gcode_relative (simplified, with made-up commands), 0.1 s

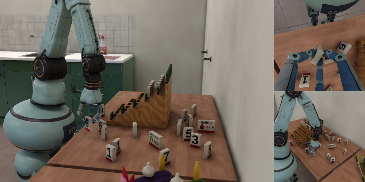R 204 -122 921, -14 12 -98, 67 74 0, 17, tips 0 -21 147, 12 8 147, -11 8 147. Base. Camera 613 -1229 1333, -18 96 -24, 98 18 0

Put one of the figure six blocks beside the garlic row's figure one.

G91 G1 X11.8 Y17.3 Z11.8 A0.6 B-0.4 C-2.6 S2.0
